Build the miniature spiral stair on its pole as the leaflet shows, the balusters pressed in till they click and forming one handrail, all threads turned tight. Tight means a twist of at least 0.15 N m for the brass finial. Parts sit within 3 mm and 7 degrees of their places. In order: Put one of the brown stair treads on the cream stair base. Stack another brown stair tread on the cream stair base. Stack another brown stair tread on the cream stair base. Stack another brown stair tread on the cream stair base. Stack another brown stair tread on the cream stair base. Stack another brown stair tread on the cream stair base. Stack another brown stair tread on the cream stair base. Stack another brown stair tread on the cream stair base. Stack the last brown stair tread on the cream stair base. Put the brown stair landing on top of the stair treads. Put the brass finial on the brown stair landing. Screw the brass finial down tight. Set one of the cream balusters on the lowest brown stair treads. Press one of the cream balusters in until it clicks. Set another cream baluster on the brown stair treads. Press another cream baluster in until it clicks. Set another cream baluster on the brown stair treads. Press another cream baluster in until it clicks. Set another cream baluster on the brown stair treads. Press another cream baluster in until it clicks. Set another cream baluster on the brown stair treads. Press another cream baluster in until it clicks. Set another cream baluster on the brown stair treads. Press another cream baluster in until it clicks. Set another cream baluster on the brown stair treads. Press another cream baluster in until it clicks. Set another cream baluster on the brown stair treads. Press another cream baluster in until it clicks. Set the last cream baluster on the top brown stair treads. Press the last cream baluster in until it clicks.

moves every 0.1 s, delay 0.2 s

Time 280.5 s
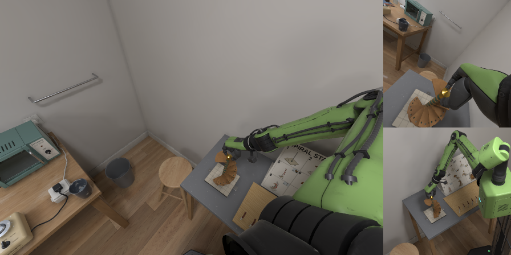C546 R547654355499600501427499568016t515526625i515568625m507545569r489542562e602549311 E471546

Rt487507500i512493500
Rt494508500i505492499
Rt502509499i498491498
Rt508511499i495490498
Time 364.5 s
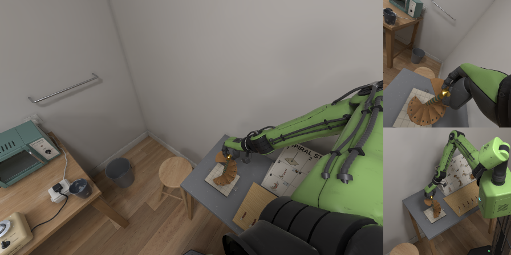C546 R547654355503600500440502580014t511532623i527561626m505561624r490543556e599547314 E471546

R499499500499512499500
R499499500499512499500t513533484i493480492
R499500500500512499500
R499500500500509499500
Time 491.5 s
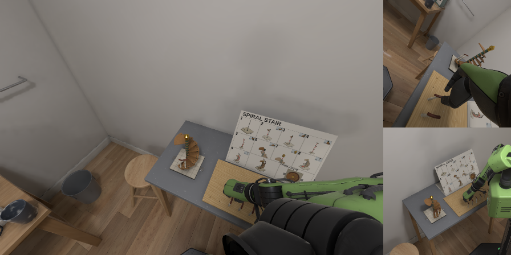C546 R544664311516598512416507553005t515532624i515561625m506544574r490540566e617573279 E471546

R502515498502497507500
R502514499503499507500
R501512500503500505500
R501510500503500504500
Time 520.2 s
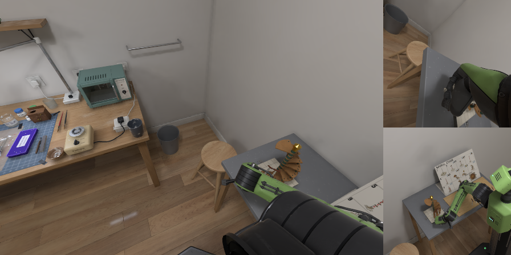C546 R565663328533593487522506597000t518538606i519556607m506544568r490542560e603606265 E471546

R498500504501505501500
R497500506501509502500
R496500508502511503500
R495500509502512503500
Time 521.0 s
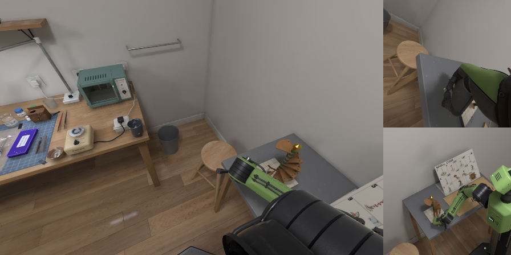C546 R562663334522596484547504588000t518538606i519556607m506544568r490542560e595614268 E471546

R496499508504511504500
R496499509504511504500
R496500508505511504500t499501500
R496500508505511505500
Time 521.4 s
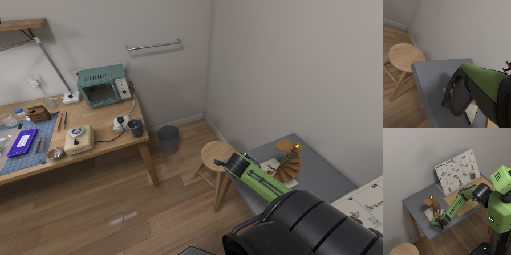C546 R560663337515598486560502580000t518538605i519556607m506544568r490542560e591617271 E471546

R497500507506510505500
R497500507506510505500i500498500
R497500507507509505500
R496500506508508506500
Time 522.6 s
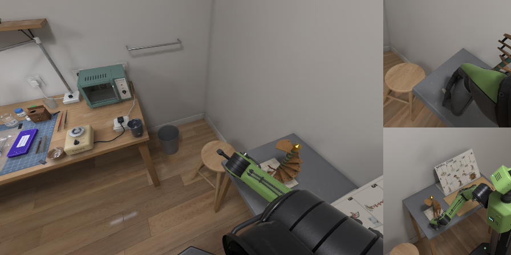C546 R556663344491599510580501559000t517538606i519555608m506544568r490542560e592617270 E471546

hold
R500502499t500502499i500498499
R500508499e500509500
R500516500e500517500
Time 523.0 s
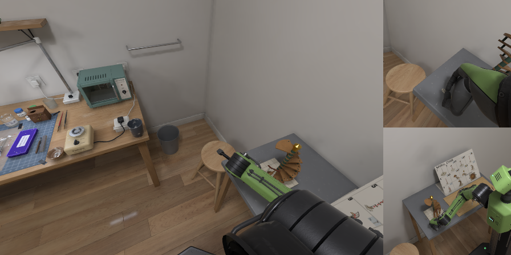C546 R556664344491599511580501559000t517538606i519555608m506544568r490542560e592617270 E471546

R500520500e500522501
R499517500e500519501
R499510500e500512500
R500497500t501500501i500499500e500496500
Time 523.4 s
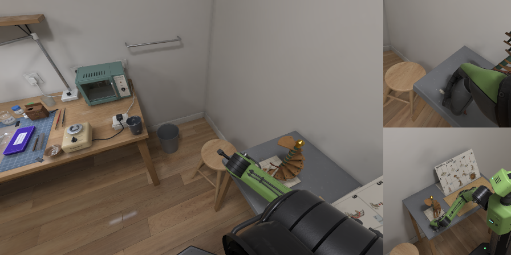C546 R556663344491599511580501559000t517540604i519553607m506544568r490542560e592617270 E471546

hold
hold
Rt500501500
hold
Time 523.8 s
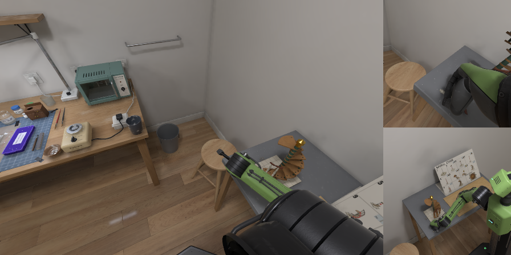C546 R556664344491599511580501559000t518540605i519553607m506544568r490542560e592617270 E471546

R500498500t500502499i500498499
R500494500m500500499r500500499e500494500
R500488500t500502499i500497499m500500498e500487500
R500486500t500501500i500499500e500485500
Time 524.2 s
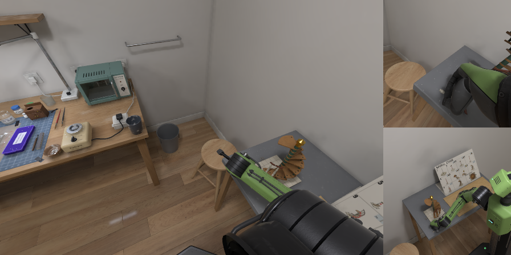C546 R556663344491599511580501559000t518540605i519553607m506544568r490542560e592617270 E471546

R500490500m500499500e500490500
Rm500500501
Rr500500501
Ri500499499m500500501
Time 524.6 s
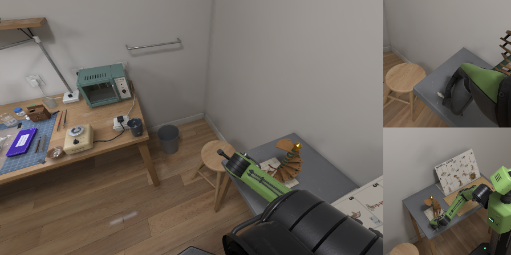C546 R556664344491599511580501559000t518540606i519552607m506544567r490542559e592617270 E471546

hold
hold
R503493498503502500500i500500499m500500501
R506485495506504500500t500496501i499505500m500500502r500499503
R509476492509505501500t500491502i499510501m500501504r500499505
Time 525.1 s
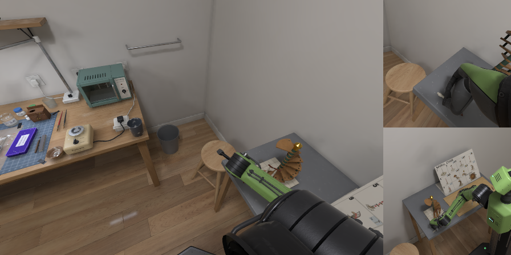C546 R556663344491599511581501559000t518540606i519553607m506544568r490542560e593616270 E471546

R508470490511505502500t500489501i499511501m500501504r500499505
R505469488511505503500
R501473488509504504500m500500502
R499480491507502503500m500499502
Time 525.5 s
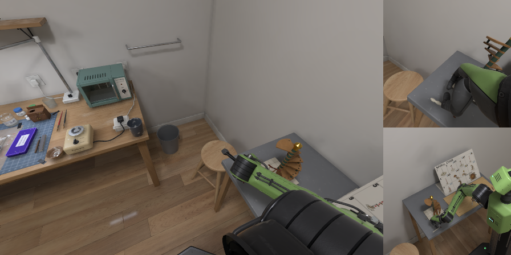C546 R560651341490596527585495552009t518530607i518564608m506544572r490540565e604604271 E471546

R499487494504501502500
R499494496502501501500
hold
R499500500
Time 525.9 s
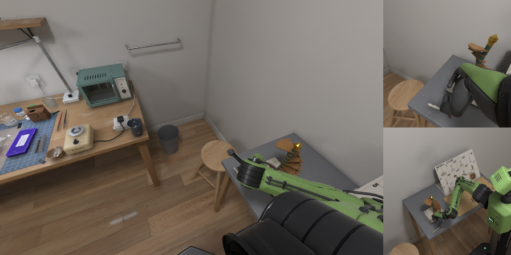C546 R559645338487593534586494550010t518529607i518565608m506544574r490540566e608596273 E471546

hold
hold
R500505500e500505500
R500513500e500513500
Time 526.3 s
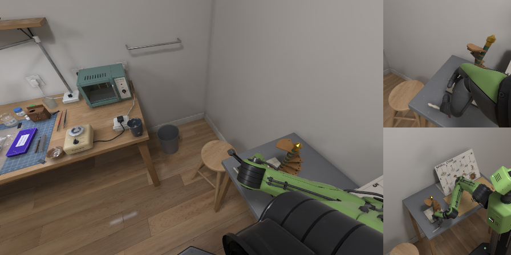C546 R559645338487593534587494550010t518529607i518565608m506543574r490540566e608597273 E471546

R500521500e500520499
R499526500e499524498
R499527500e499525498
R499524499e500523499
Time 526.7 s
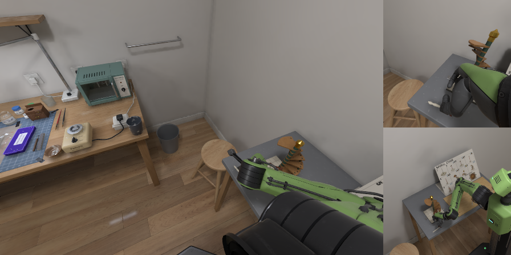C546 R559645338487593534587494550010t518529607i518565608m506543574r490540566e608598273 E471546

R499517499e500520501
R499508500
hold
hold
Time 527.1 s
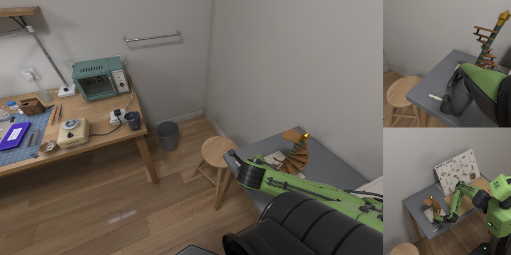C546 R559645338487593534587494550010t518529607i518565608m506543574r490540566e608597273 E471546

hold
hold
R500504500500500501500
R500508500499500501500
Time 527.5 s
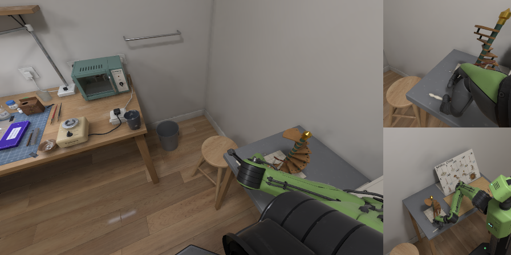C546 R559645338487593534587494550010t518529607i518565608m506543574r490540566e608597273 E471546

R500512499498500501500
R500515500498499502500
R500516500498499502500
R500515500498500501500
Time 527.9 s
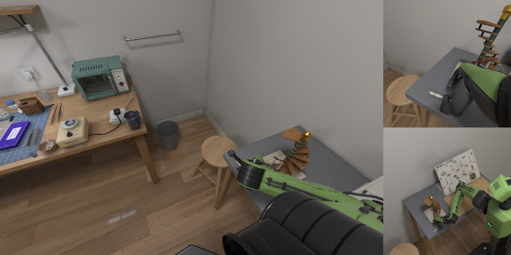C546 R559649338485594532587497550010t518529607i518565608m506543574r490540566e607599271 E471546

R500510500498500501500
R499507500
R500504500
hold
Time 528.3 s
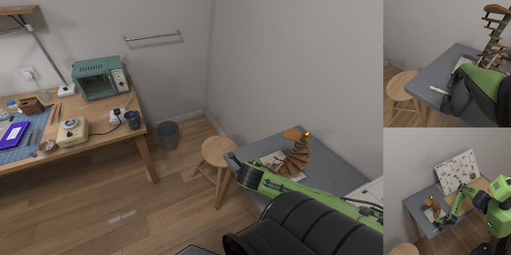C546 R559654338483594529586500551010t518529607i518565608m506543574r490540566e606602269 E471546

hold
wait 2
R500502500
Re501502500
hold
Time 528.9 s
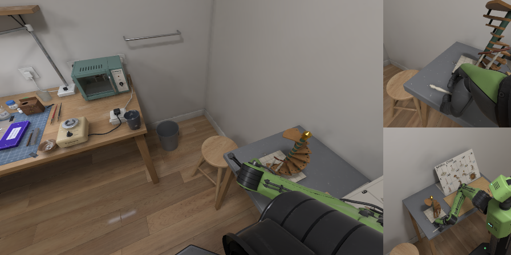C546 R559655338483594529586500551010t518529607i518565608m506543574r490540566e606602269 E471546

R499500500
hold
hold
hold
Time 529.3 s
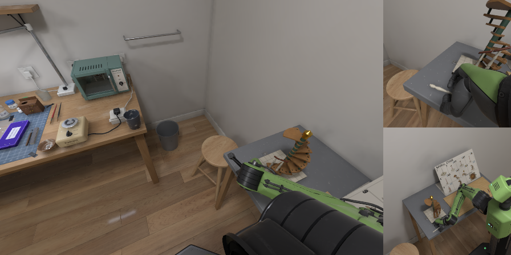C546 R559654338483594529586500551010t518529607i518565608m506543574r490540566e606602269 E471546

R500501500
R500502500
hold
hold
Rt500505500i500495500
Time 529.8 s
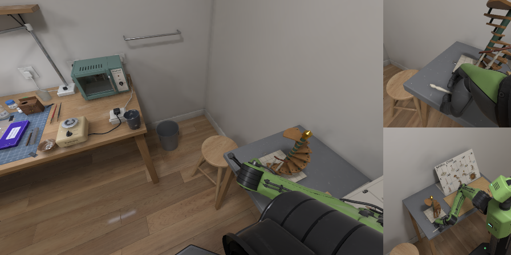C546 R559655338483594529586500551010t518529606i518565608m506543574r490540566e606602269 E471546

hold
Ri500495500
Ri501495500
Ri501495500
Rt499501500i500495500
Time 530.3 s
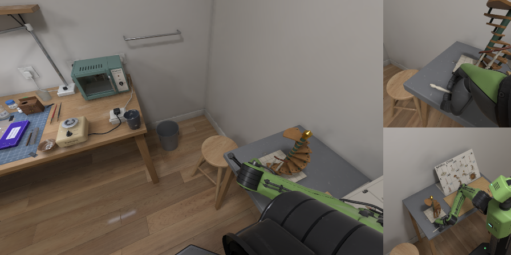C546 R559655338483594529586500551003t518534606i518560608m506543574r490540566e606602269 E471546

Rt499502500i500495500
Rt499503500i500495500
Rt500503500
Rt500500499i500499500
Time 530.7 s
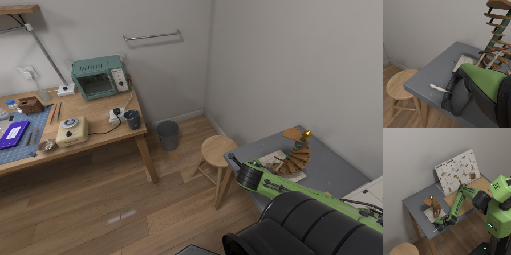C546 R559655338483594529586500551000t518535606i519554608m507543574r490540566e606602269 E471546

R500501500t500502498i500498498m500500498r500500498
Rm500500497r500500497
Rt501504499i501497499m500500497
Rt500502500i500498500m500500497r500500497
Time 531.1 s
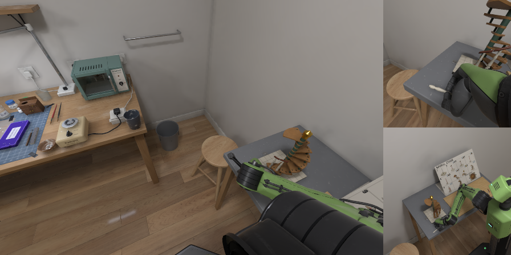C546 R559655338483594529586500551000t518536605i519553607m507543573r490540565e606602269 E471546

Rm500500497r500500497
Rr500501498
hold
R500500500t500503499i500497499m500500499r500501499
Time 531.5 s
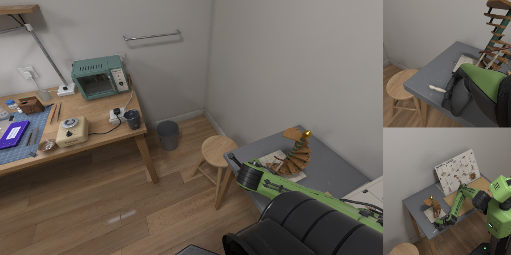C546 R559655338483594529586500551000t518536606i519553608m507544569r490540561e606602269 E471546

R500497500i501497498m500501498
R500492500r500501498e501491500
R500485500i501498499r500500499e500484500
R500479500i500498499e501479500
R500475500m500499501r500499501e501476501
